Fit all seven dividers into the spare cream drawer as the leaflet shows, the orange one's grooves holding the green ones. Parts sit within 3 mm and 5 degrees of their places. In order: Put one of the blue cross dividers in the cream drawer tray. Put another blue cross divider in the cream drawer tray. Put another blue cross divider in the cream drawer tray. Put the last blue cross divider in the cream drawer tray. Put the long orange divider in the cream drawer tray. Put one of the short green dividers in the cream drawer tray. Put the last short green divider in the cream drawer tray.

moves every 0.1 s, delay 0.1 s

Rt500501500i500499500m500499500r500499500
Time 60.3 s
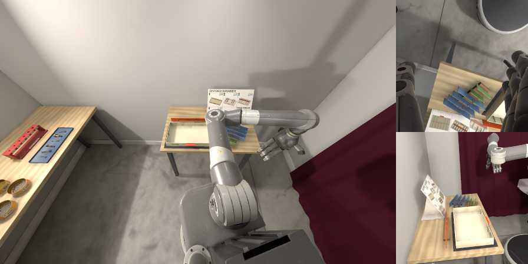C552 R616675350500600500404500472152t500408676i530590678m500590678r470590678e522628368

R500501500t500509500i500491500m500491500r500491500
R500503500t500512500i500488500m500488500r500488500
R500503500t500511499i500489499m500489499r500489499
Rt500508499i500490499m500490499r500490499
Rt500507500i500489500m500489500r500489500
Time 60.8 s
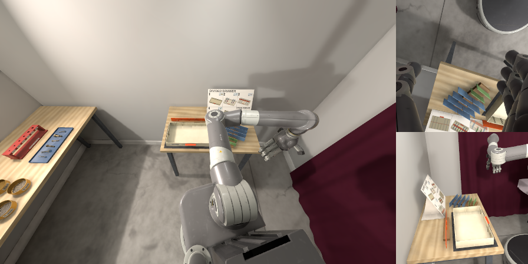C552 R616676350500600500404500472136t500419676i530578678m500578678r470578678e522629368

Rt500507500i500488500m500488500r500488500
Rt500507500i500488500m500488500r500488500
Rt500507499i500488500m500488500r500488500 B503500500
Rt500508499i500488500m500488500r500488500 B514500500
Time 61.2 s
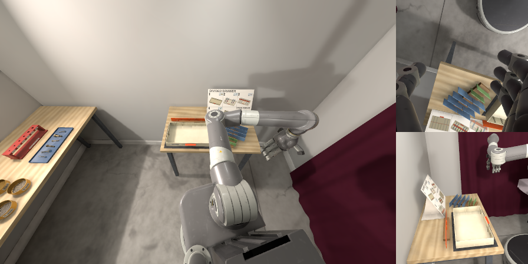C552 R616676350500600500404500472115t500426676i530565678m500565678r470565678e522629368

Rt500508499i500488500m500488500r500488500 B528500500
Rt500509500i500488500m500488500r500488500 B538500500
Rt500510500i500488500m500488500r500488500 B537500500
Rt500511500i500488500m500488500r500488500 B527500500
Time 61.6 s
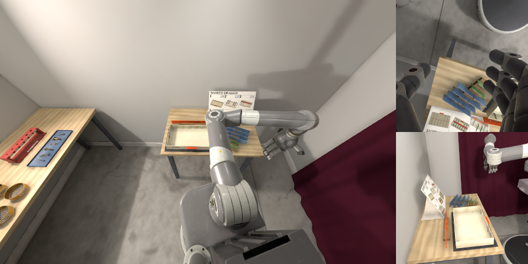C552 R616676350500600500404500472093t500435676i530551678m500551678r470551678e522629368

Rt500511500i500488500m500488500r500488500
Rt500511500i500488500m500488500r500488500
Rt500512500i500488500m500488500r500488500
Rt500512500i500488500m500488500r500488500
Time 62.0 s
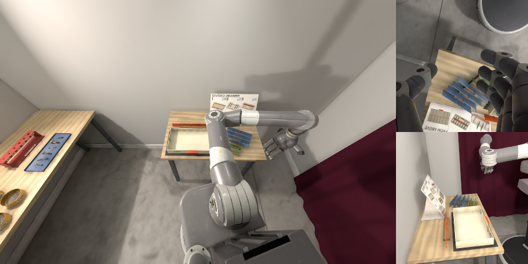C552 R616676350500600500404500472067t500447676i530537678m500537678r470537678e522629368

Rt500512500i500488500m500488500r500488500
Rt500512500i500488500m500488500r500488500
Rt500512500i500495500m500495500r500495500
Rt500512500i500495500m500495500r500495500
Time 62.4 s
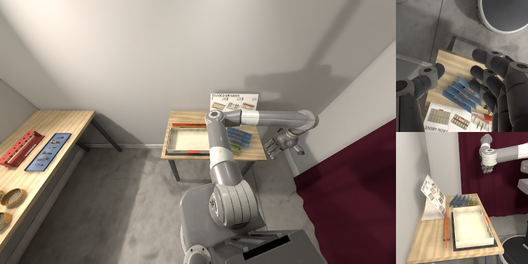C552 R616676350500600500404500472040t500460676i530523678m500523678r470523678e522629368

Rt500512500i500496500m500496500r500496500
Rt500512500
Ri500499500m500499500r500499500
Rt500504499i500497499m500497499r500497499
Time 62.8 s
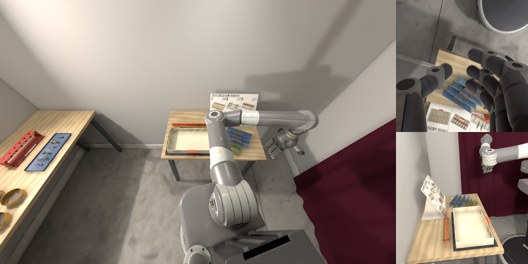C552 R616676350500600500404500472021t500473676i530517678m500517678r470517678e522629368

Rt500502500i500499500m500499500r500499500
R498506511500496500500t500503499i500498499m500498499r500498499
R495514527500492501500t500509498i500496499m500496499r500496499
R493520539499489502500t500503500i500501500m500501500r500501500
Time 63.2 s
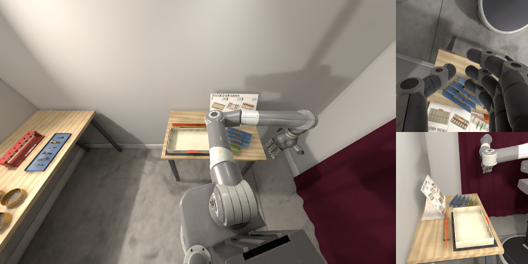C552 R616677352500600500405500470015t500478676i530516678m500516678r470516678e521630368

R492523544499487502500t500504499i500499500m500499500r500499500
R492523544499486502500t500499501i500503501m500503501r500503501
R492523544500486501500e496518496
R491523545500486501500e499519496
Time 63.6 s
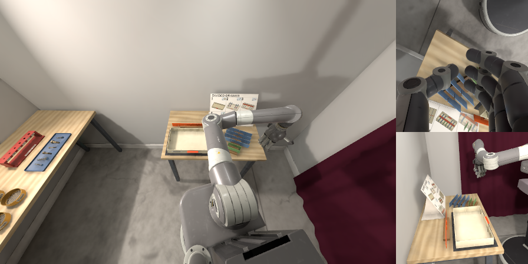C552 R613687370497600498412496452010t500482675i530515678m500515678r470515678e518635367

R491524545500486502500
R492523545500487501500
R492523545500487501500
R492523545499486501500e511512498
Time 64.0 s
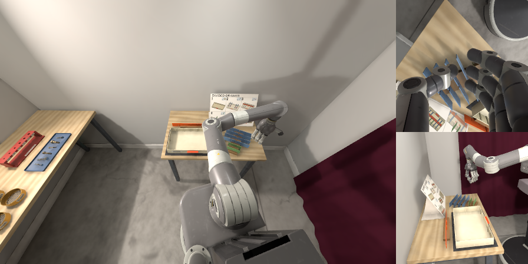C552 R609697390495600495424493435012t500481675i530517678m500517678r470517678e518642366

R493523545499486501500e515511498
R493523545500487501500e517509498
R492523544500487501500e520505499
R492522542500487501500e523503499
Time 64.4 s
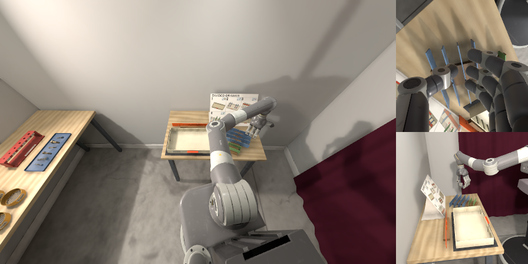C552 R605708410494599491440489421012t500481676i530517678m500517678r470517678e525646365

R494520540501488500500e525500500
R496517533501490500500e525498499
R496512526501492500500
R498507516501495500500
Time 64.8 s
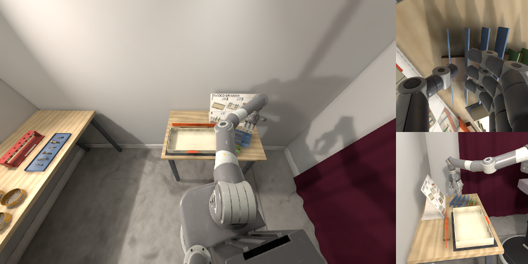C552 R602717428494599488456486411012t500481676i530517678m500517678r470517678e537646364

hold
hold
hold
R492506504
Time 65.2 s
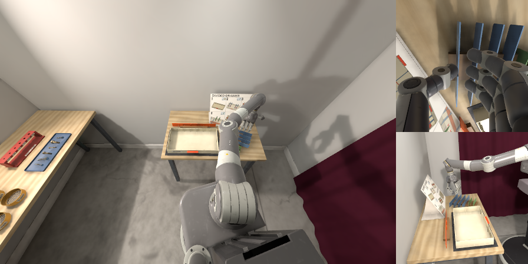C552 R601719432495599488460487410012t500481676i530517678m500517678r470517678e542645364

R484513508
R482516509
R486517507
R492516504
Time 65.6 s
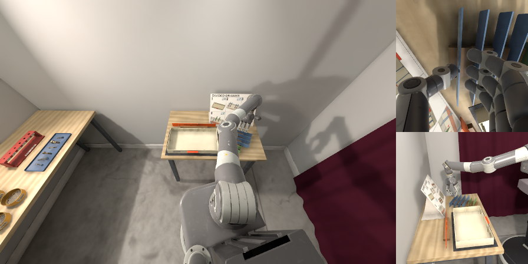C552 R596724434495599488459487410012t500481676i530517678m500517678r470517678e540646364

R496515502
R498512501
R499509500
R499505500
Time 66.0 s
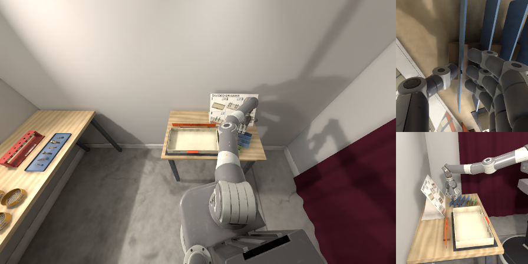C552 R593731436495599488459487410012t500481676i530517678m500517678r470517678e541648363

hold
hold
hold
Rt500504500i500495500m500495500r500495500
hold
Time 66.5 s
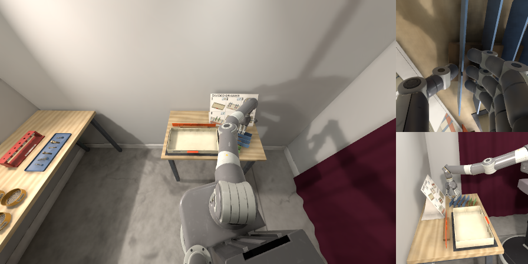C552 R593732436495599488459487410012t500481676i530517678m500517678r470517678e541649363

Rt500504500i500495500m500495500r500495500
Rt500504500i500495500m500495500r500495500
Rt500504500i500495500m500495500r500495500
Rt500504501i500495500m500495500r500495500
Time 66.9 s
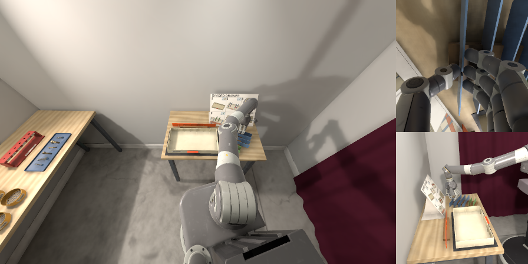C552 R593732436495599488459487410003t500485676i530511678m500511678r470511678e541649363

R500494500t500503499i500498499m500498499r500498499
R500483500t500511495i500495497m500495497r500495497e494499501
R496471499500498500500t500518490i500491495m500491495r500491495
R488462497500495500500t500519489i500490495m500490495r500490495
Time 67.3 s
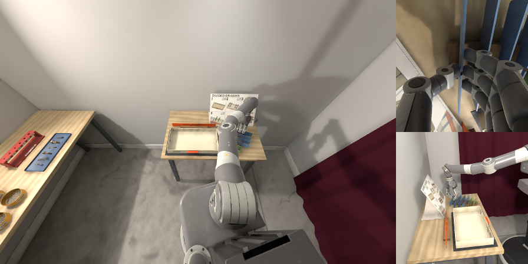C552 R593728436495599489459487409000t500487676i530509678m500509678r470509678e540648363

R475464496500491500500t500519490i500489495m500489495r500489495
R461476494499485499500t500518491
R452487492499481499500e446505495
R449494491499480499500e448508491
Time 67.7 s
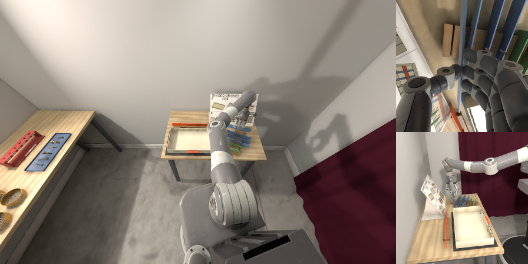C552 R582714434497599489473489404000t500489674i530509678m500509678r470509678e522645365

R449497491498479499500e451506488
R448499491498479500500e453504486
R448499491499480500500e454503484
R448498491499480499500e456503482
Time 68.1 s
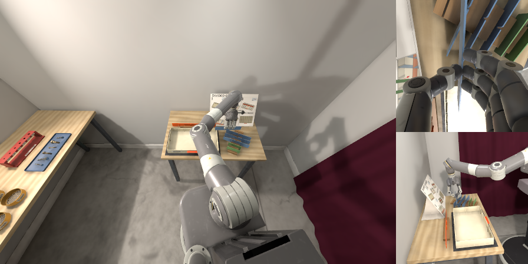C552 R560712430502599488504488401000t500489674i530509678m500509678r470509678e499649359

R449498491499479499500e459502480
R449498491499480500500e462501479
R450499491499480500500e465501478
R450500491499480499500e466501476
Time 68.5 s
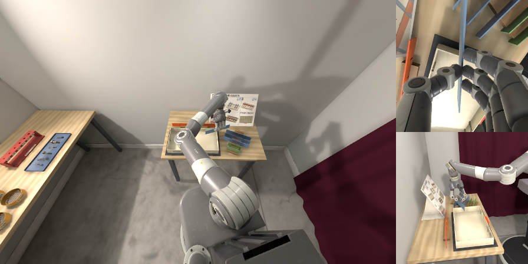C552 R537711426507599490534488407000t500489674i530509678m500509678r470509678e480650350

R449500492500480499500e468501475
R449501492500480500500
R450502491500480500500e469490475
R450502491500481500500
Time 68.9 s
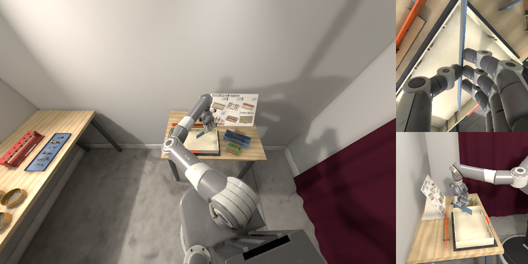C552 R515711423511599493561488422000t500489674i530509678m500509678r470509678e465651338

R450502491500481500500
R451503491500480500500e477493475
R450503491500480500500e477488475
R449503491500480500500e480492474
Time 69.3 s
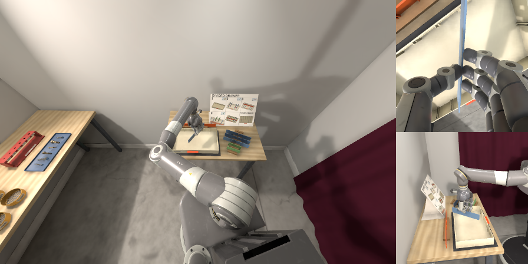C552 R492713418513599497582488444000t500489674i530509678m500509678r470509678e453647327

R450503491500480500500e485498477
R451503492501480500500e485494477
R452503492501481500500e485487480
R455502492501483500500
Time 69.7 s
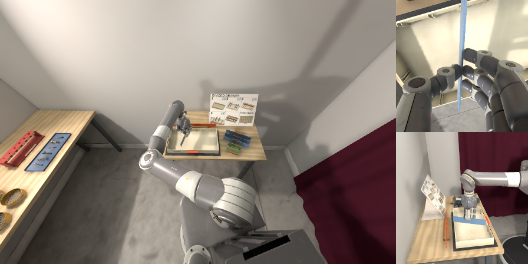C552 R470714415514599502595487472000t500489674i530509678m500509678r470509678e445644316

R462502494501485500500
R471502495500488500500
R481501496500492501500
hold
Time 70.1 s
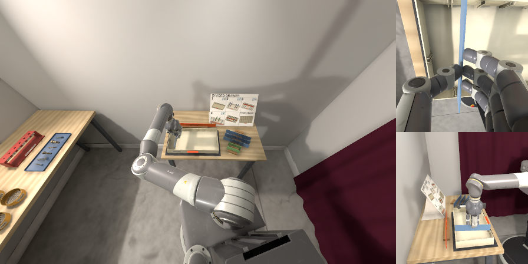C552 R453715412513599505599487495000t500489674i530509678m500509678r470509678e441641309

hold
hold
R500500500
R500501501t500517492i500488495r500488495
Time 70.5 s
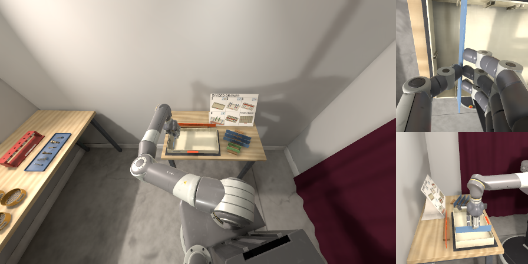C552 R451715411512599506599488498000t500489674i530509678m500509678r470509678e441641308

R501503502
R502504503
R501505501
R500506500
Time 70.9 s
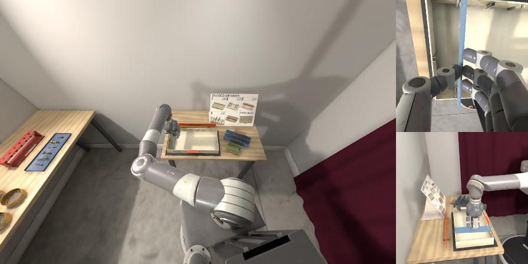C552 R451717412512599506599488498000t500489674i530509678m500509678r470509678e441641309

R500507500
R500507500e500498502
R500506500e499494501
R500504499e499496501
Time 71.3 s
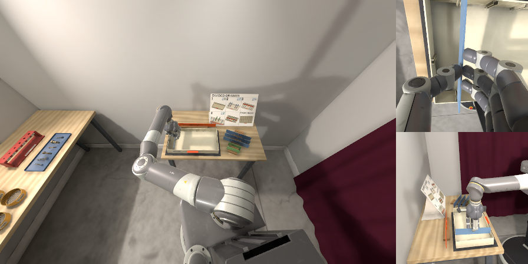C552 R451720412512599506599488498000t500489674i530509678m500509678r470509678e442642310

R501503498e499499501
R500503498499500501500
R500503500498500501500
R500503501498500500500
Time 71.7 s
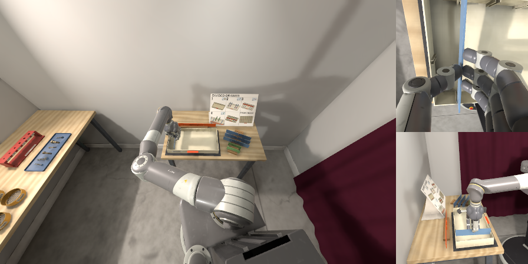C552 R451721412512599505599489498000t500489674i530509678m500509678r470509678e441641310

R500503501498500500500
R500504501498500500500
R501505502497500500500
R501505502
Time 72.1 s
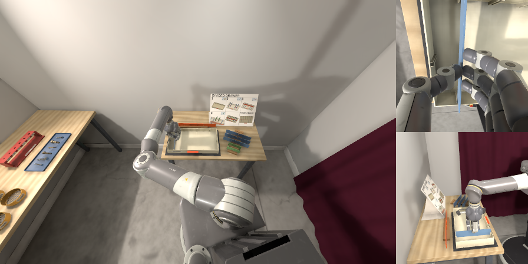C552 R451723412511599502599489498000t500489674i530509678m500509678r470509678e443641313

hold
R500500500
hold
hold
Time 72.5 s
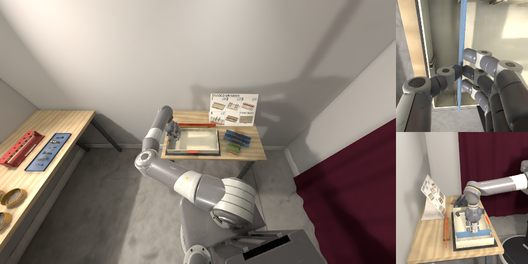C552 R451724412511599500599489499000t500489674i530509678m500509678r470509678e444641315

R500505500
R500511500
R500513501
R501512500
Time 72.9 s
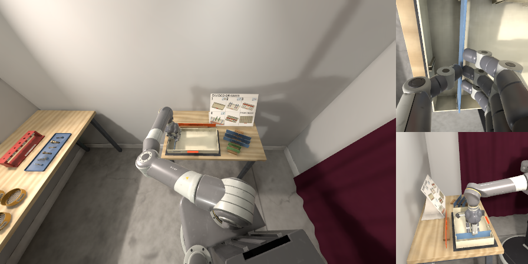C552 R451728412511599500599489499000t500489674i530509678m500509678r470509678e444642315

R501509500
R500507501
R500507500
R500508500
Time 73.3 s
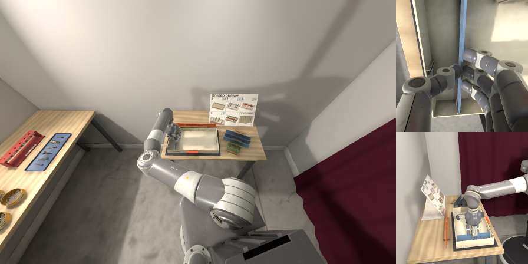C552 R451730413511599500599489499000t500489674i530509678m500509678r470509678e445643316

Rt500516493
Rt500518492i500489496m500489496r500489496
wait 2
R500500500e500502500
R500491500e499499500
R500478500
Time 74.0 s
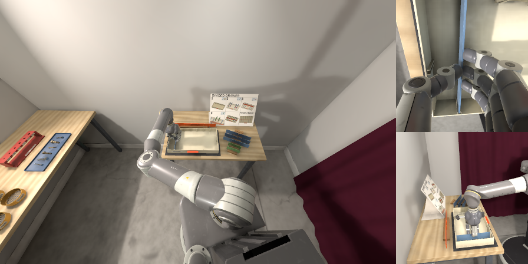C552 R451730413511599500599489499000t500489675i530509678m500509678r470509678e445643315

R500468499
R500470498503500500500
R500477498506500500500
R500487498
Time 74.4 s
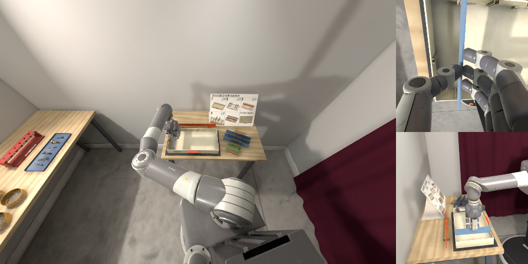C552 R451718412511599504599489498000t500489675i530509678m500509678r470509678e442638313

hold
R500500501500501499500
hold
R500500500500500500500
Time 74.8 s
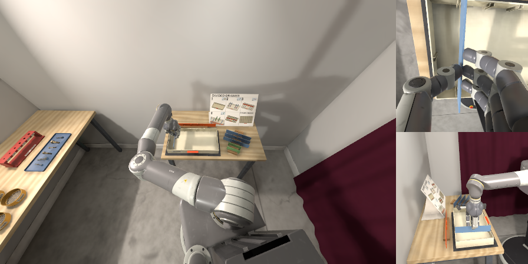C552 R451716412512599506599488497000t500489675i530509678m500509678r470509678e440637309

hold
R501504500
R500508500
R500509500e502509500
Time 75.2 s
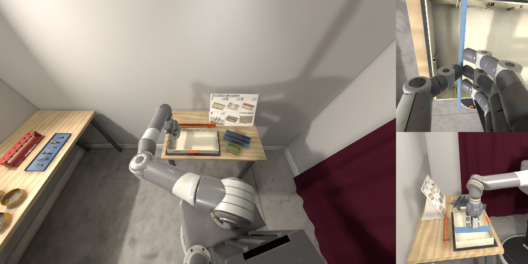C552 R451717412512599506599488498000t500489675i530509678m500509678r470509678e440637310

R500508500
R500507500
R500506499
R501504498
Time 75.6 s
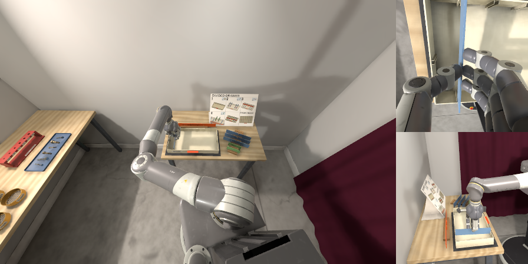C552 R451720412512599506599488498000t500489675i530509678m500509678r470509678e441640310

R500503497499500500500
R500503498
R500504500498500500500
R500504501498500500500
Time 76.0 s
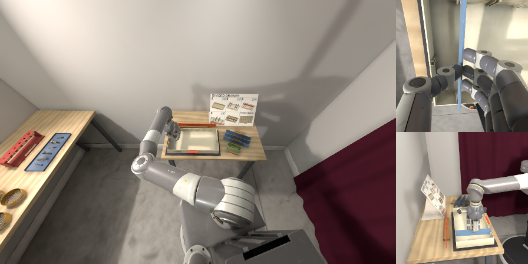C552 R451722411512599505599488498000t500489675i530509678m500509678r470509678e441641310

R500504501498500500500
R501504502497500500500
R501504503497500500500
R500503502
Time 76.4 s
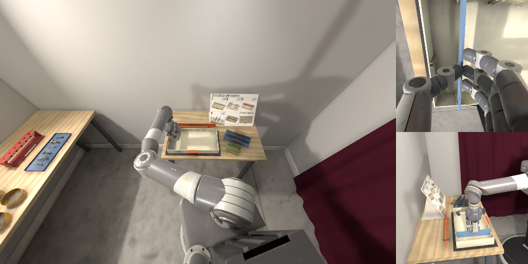C552 R451724412512599501599488498000t500489675i530509678m500509678r470509678e443641314

hold
hold
R500506500
R501511500
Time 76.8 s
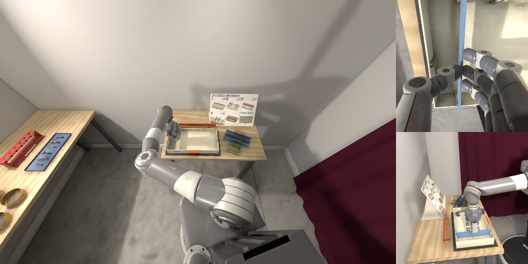C552 R451725412512599500599488499000t500489675i530509678m500509678r470509678e444641315

R501513501
R500512500
R500509500
R500507501
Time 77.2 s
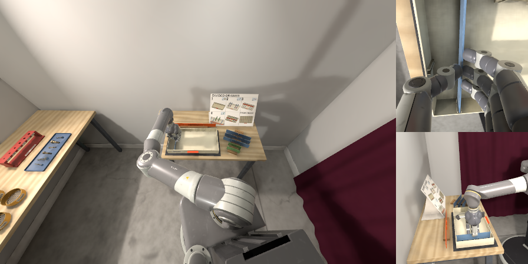C552 R451730412512599500599488499000t500489675i530509678m500509678r470509678e445643315

R500507500
R500508500e502508500
R500509500
hold
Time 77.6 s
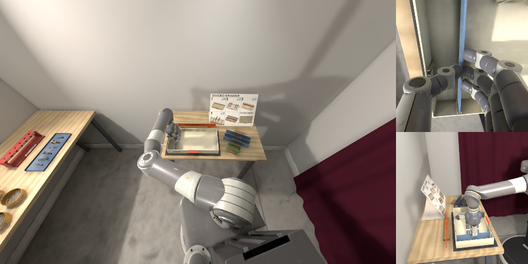C552 R451730413512599500599488499000t500489675i530509678m500509678r470509678e445644316

hold
R500500499
R500491499
R500478500
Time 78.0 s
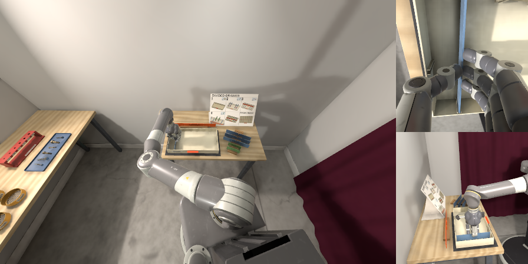C552 R451729412512599500599488498000t500489675i530509678m500509678r470509678e445644315

R500468499
R500470498503500500500e492488489
R500477498506500500500
R500487498
